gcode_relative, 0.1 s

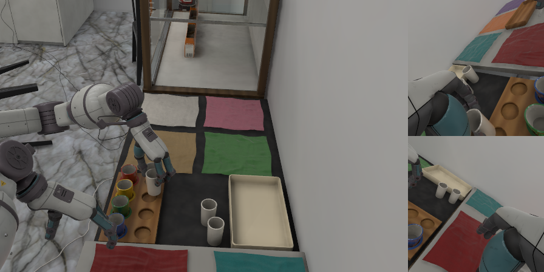R 636 -9 188, 0 0 -100, 100 0 0, 119, tips 21 -14 152, 30 130 154, 6 130 155. L 760 298 110, 1 0 -100, -83 56 -1, 38, tips 21 -27 153, 30 -86 154, 6 -87 154. Base. Camera 903 -613 927, 1 81 -58, 100 3 5

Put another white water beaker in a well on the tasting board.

T2 G91 G1 X-3.3 Y0.1 Z-4.8 A0.0 B0.0 C0.0 S23.4
